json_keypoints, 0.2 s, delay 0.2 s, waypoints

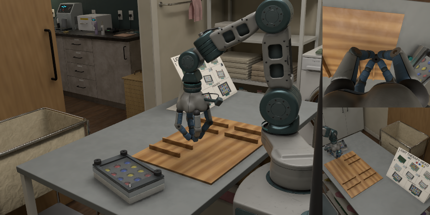R 436 -55 113, 0 0 -100, 66 76 -1, 18, tips 0 -19 156, 18 0 157, 0 18 157, -18 0 157. Base. Camera -276 959 634, 61 -73 -32, -78 -63 -5
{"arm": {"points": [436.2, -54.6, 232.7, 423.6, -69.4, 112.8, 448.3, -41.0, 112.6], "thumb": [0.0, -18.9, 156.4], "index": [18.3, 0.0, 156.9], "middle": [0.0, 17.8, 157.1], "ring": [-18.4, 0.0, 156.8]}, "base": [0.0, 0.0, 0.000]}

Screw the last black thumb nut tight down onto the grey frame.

{"arm": {"points": [442.4, 44.4, 234.2, 443.4, 32.6, 114.2, 441.1, 56.1, 114.2], "thumb": [0.0, -9.3, 151.7], "index": [1.8, 0.0, 147.9], "middle": [0.0, 0.4, 147.7], "ring": [-1.9, 0.0, 147.9]}, "base": [-0.1, 0.0, -0.001]}
